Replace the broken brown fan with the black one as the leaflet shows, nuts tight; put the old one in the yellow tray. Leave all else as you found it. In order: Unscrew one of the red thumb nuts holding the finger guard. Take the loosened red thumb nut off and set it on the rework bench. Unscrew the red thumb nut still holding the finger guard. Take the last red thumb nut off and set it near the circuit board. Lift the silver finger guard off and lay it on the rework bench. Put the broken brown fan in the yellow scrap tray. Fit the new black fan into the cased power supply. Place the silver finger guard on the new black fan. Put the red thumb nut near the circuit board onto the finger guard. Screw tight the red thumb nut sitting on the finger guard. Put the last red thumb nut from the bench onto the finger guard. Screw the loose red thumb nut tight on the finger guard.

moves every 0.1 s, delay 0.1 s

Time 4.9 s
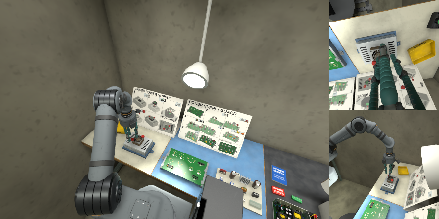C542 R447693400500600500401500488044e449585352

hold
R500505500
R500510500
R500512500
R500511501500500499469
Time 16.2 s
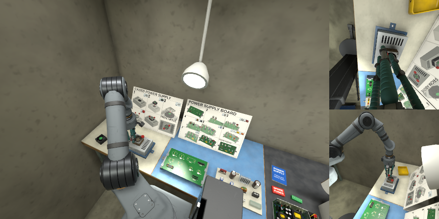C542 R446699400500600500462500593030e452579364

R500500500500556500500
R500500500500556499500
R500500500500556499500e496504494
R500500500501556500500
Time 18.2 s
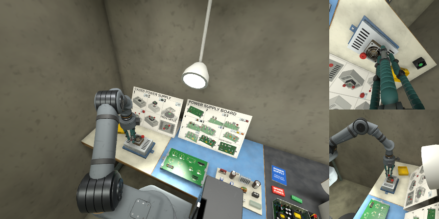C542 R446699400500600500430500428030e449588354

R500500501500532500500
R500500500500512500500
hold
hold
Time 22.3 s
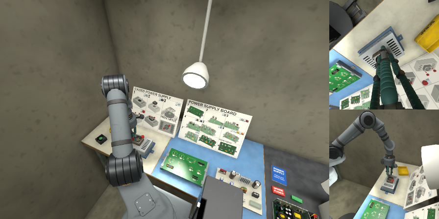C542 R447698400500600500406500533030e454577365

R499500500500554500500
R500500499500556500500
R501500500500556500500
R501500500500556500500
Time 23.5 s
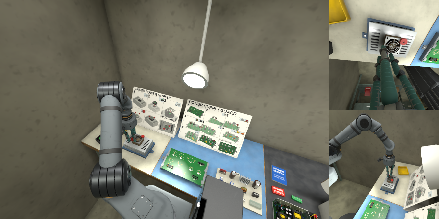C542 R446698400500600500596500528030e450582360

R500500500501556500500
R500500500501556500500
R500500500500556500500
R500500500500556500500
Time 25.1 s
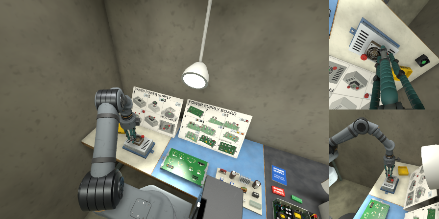C542 R447698400500600500440500420030e449587355

R499500500500493500500
R500500500500474500500
R500500500500455500500
R500500500500446500500
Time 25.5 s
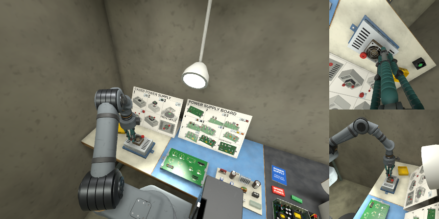C542 R446698400500600500464500407021e449586355

R500500500500444500500
R500500500500444500490e501498502
R500500500499444500500
R500500500499444500500
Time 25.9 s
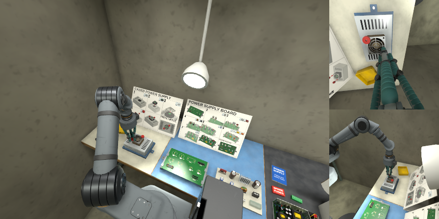C542 R446698400500600500545500411020e450584357

R500500500500444500500
R500500500500444500500
R500500500500444500500
R500500500500444500500
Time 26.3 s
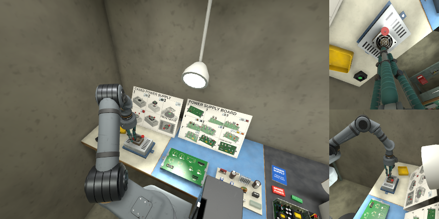C542 R446698400500600500593500463020e450583358

R500500500500444500500
R500500500500444500500
R500500500500444499500
R500500500500444499500
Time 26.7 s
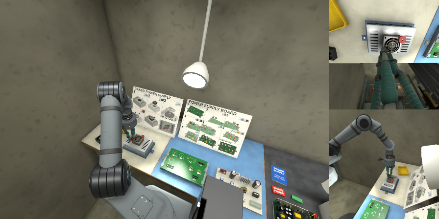C542 R446698400500600500584500554020e451580360

R500500500499444500500
R500500500499444500500
R500500500500444500500
R500500500500445500500
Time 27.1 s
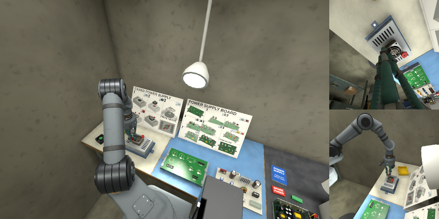C542 R446698400500600500516500599020e452579362

R500500500500445499500
R500500500500444499500
R500500500500444500500
R500500500500444500500
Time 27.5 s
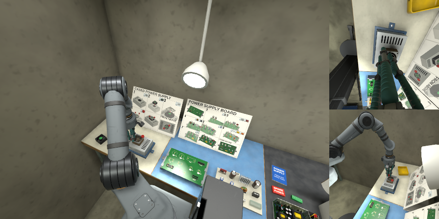C542 R447698400500600500438500578020e453578364

R500500500500448500500
R500500500500467500500
hold
hold
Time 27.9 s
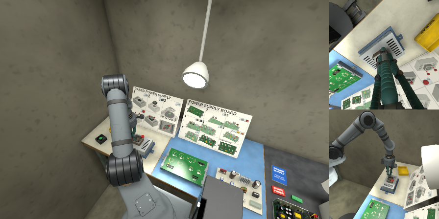C542 R446698400500600500405500530020e454577365

hold
R500500500500502500510
R500500500500507500500
R500500500500525500500
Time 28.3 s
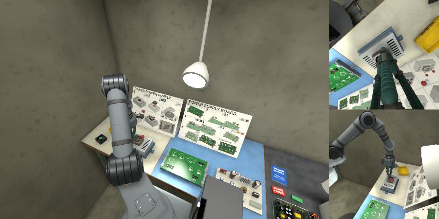C542 R447698400500600500405500530022e454577365

R500500500500544500500e494505494
R499500500500552500500
R499500499500554499500
R500500500500554499500
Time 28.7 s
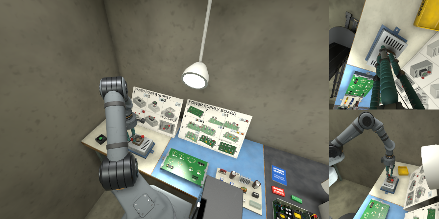C541 R447698400500600500442500582030e452579363

R501500501500554500500
R500500500500554500500
R500500499500554500500
R500500499501554500500
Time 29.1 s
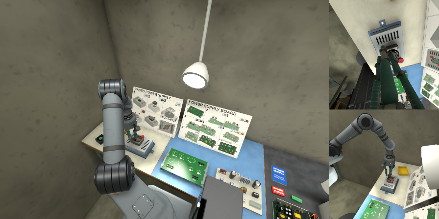C542 R446698400500600500510500600030e451580362

R500500501501554500500
R500500501500554500500
R500500500500554500500
R500500500500554500500
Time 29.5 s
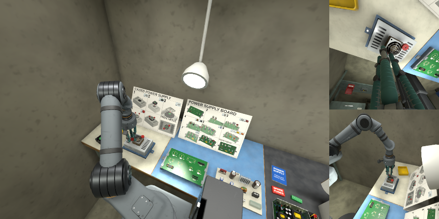C542 R447698400500600500579500562030e451581360

R500500499500554500500
R500500500500554500500
R500500500501554500500
R500500500501554500500
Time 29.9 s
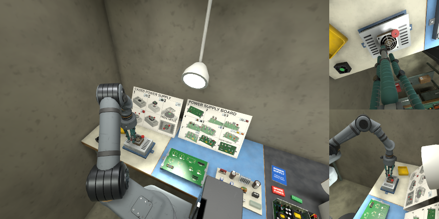C542 R447698400500600500599500485030e450583359

R500500500500554500500
R500500500500554500500
R500500500500554500500
R500500500500554500500
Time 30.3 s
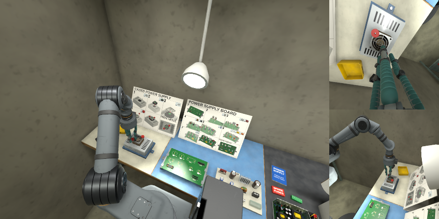C542 R446698400500600500549500413030e450585356

R500500500500554499500
R500500500500554499500
R499500500501551500500
R500500500501532500500
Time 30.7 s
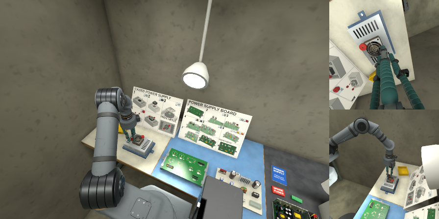C542 R447698400500600499480500402030e449586355

R500500500500511500500
hold
hold
R500500500500498500483
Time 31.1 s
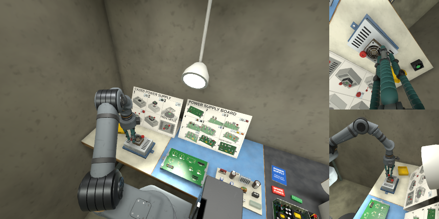C542 R446698400500600500453500411030e449587355

R500500500500493500500
R500500500500475500500
R500500500500456500500
R500500500500447500500
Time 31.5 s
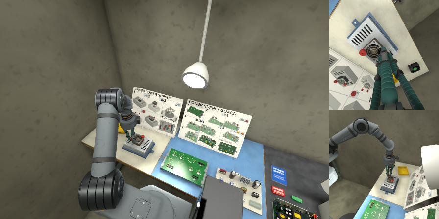C542 R446698400500600500478500402021e449586355

R500500500500446500500
R500500500500446500500
R500500500500446500490
R500500500499446500500
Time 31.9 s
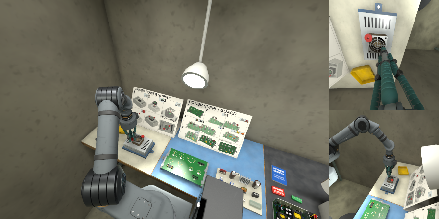C542 R446698400500600500547500412020e449584357

R500500500500446500500
R500500500500446500500
R500500500499446500500
R500500500499446500500
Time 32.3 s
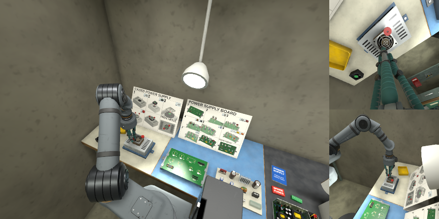C542 R447698400500600500596500473020e450582358

R500500500500446500500
R500500500500446500500
R500500500500445499500
R500500500500445499500e499500501
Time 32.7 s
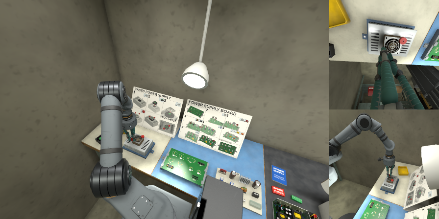C542 R447698400500600500586500551020e451581360

R500500500500446499500
R500500500500446499500
R500500500499446500500
R500499500499446500500
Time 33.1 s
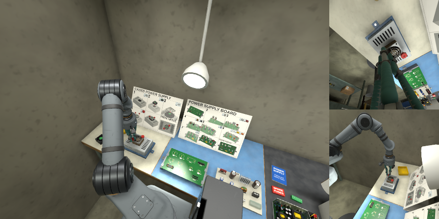C542 R447698400500600500512500599020e452580362

R500499500500446499500
R500499500500446499500
R500498500500446500500
R500499500499446500500
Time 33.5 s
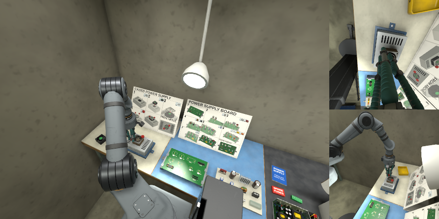C542 R446698400501600500436500577020e453578364

R500499500500450500500
R500500500500468500500
hold
hold
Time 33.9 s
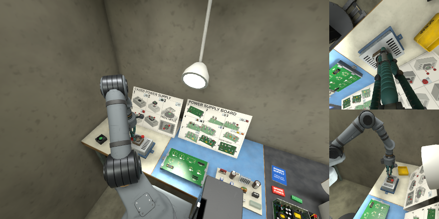C542 R447698400501600500404500529020e453577365

hold
R500498500500506500500
R500496500500513500500
R500493499500525500500
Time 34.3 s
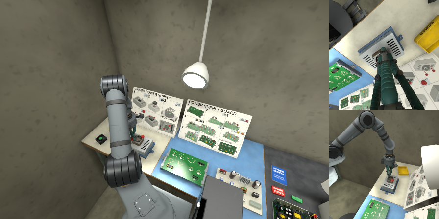C542 R446697400500600500405500532020e453577364

R499492499500536500500
R495495497500545500500
R490500494500551500500
R484509490500553500500
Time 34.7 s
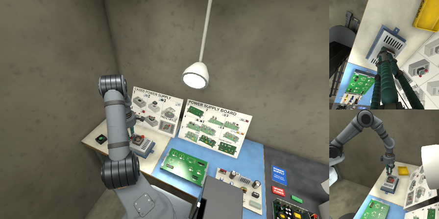C542 R445695399500600500440500580020e451576361

R479516486500554500500
R476521484501554499500
R474523483500554500500
R474524483500555500500
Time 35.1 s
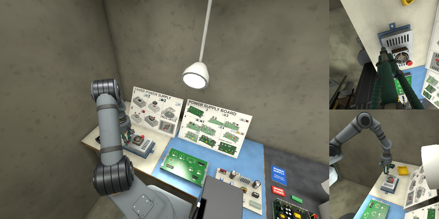C542 R436702393501600500516500599020e442582359

R477524485501554500500e478522490
R481525488501550500500
R486525490501543500500
R492523495501532500500
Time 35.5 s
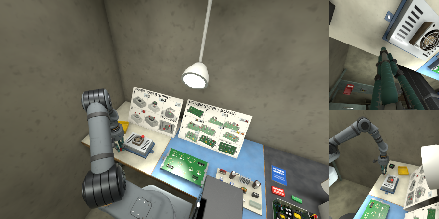C541 R427713387501600500580500560020e435591356

R497518498500521501500
R499511499500511501500
R500506500
hold
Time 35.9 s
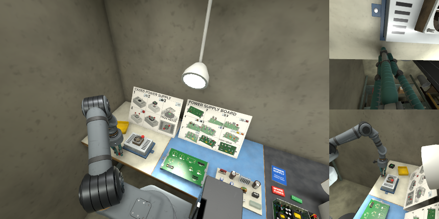C542 R425720386500600500593500536020e433596356

hold
R500501500500500500510
hold
hold
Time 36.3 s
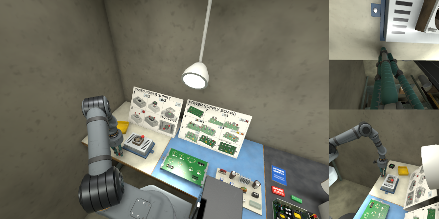C542 R425720386500600500593500536023e433596356

hold
R500499501500501500500
R500496501500506500500
R500492500500513500500
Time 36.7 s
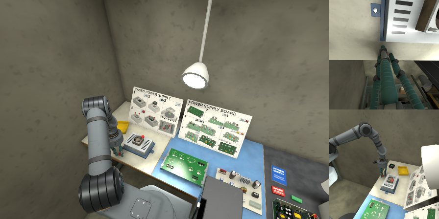C542 R425720386500600500594500534030e433596356

R500485499500525500500
R500478500500536500500
R500470500500546500500
R500466500500552500500
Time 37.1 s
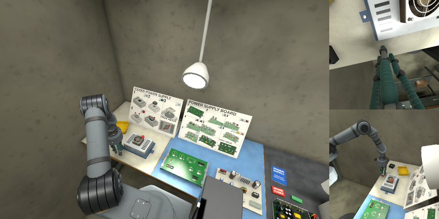C542 R425713386500600500600500492030e434589352

R501465500500554500500
R504467502500555500514
R511473506499556500500
R518481510499556500500
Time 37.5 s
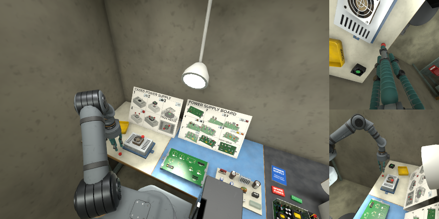C541 R426699387500600501570501429030e436582347

R525489514500555499500
R530495516500555499500
R534498518500555500500
R535499519500555500500
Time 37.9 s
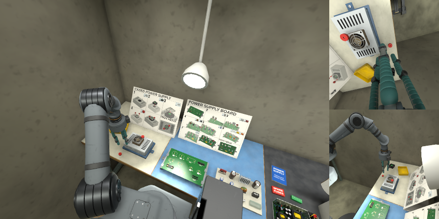C542 R436693392500600500494500400044e442581348

R535499519500555500500
R534499518501555500500
R533500517501554499500
R532500516500550499500
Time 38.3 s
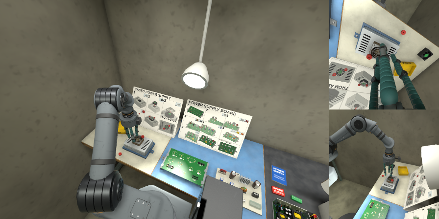C542 R453693401500600500416500445044e454584354

R526501514500541500500
R519503510500530500500
R510503505500517500500
R504502503501508499500
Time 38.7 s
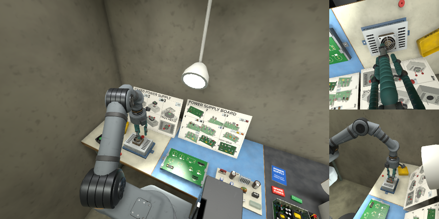C542 R462693405500600499400500494044e458587357

R501501501
hold
hold
hold
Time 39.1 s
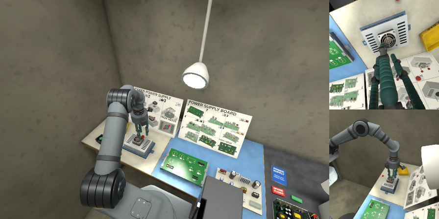C542 R463694406501600500400501501044e459587357

hold
R500505500500500501500
R500509499
R501511499
R500509500500500500469
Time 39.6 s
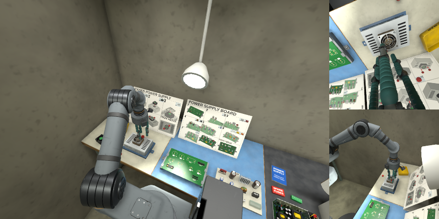C542 R463696406500600500400500501044e459589358

R500507500
R500504500
hold
R500500500500496501500
